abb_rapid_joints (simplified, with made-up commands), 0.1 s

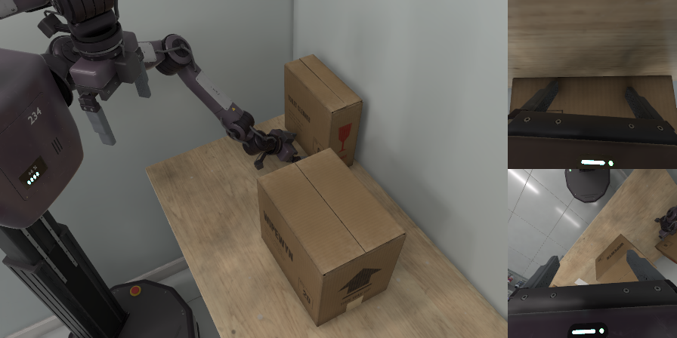R joints 170 -7 -127 78 -84 86 149, 376 18 635, 0 0 -100, 0 100 0, 110. L joints 46 60 -96 65 2 -43 119, 540 593 30, 55 62 -56, -70 71 10, 110. Torso joints 922. Camera 771 -421 1091, -25 62 -75, 95 31 -6
T_ROB_R: MoveAbsJ [169.6,-7.0,-127.2,78.3,-84.3,85.8,148.7], v10, fine, tool0;
T_ROB_R: g_MoveTo 110.0;
T_ROB_L: MoveAbsJ [45.6,59.6,-96.1,64.7,1.9,-43.5,119.0], v10, fine, tool0;
T_ROB_L: g_MoveTo 110.0;
Set_torso [921.7];

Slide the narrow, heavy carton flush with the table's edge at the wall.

T_ROB_R: MoveAbsJ [169.6,-7.1,-127.3,78.3,-84.2,86.0,148.7], v10, fine, tool0;
T_ROB_L: MoveAbsJ [46.1,57.2,-95.1,58.7,1.2,-40.4,118.6], v300, fine, tool0;
